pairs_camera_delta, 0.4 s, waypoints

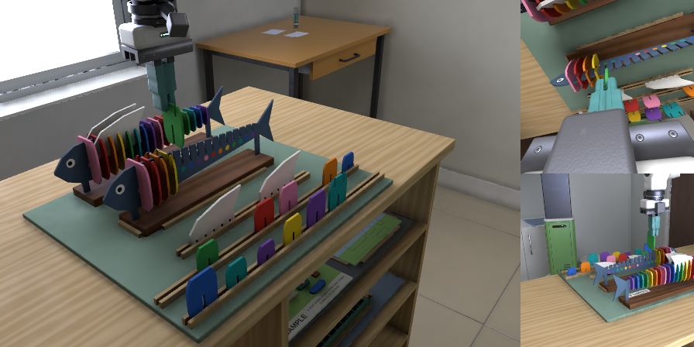R -152 -115 773, 3 88 47, 73 -34 59, 3. Camera 1259, -2 -88 -48

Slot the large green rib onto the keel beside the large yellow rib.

position x=-9 y=+1 z=+0 rotation rx=-0.1 ry=-6.1 rz=-2.8 grip=-3
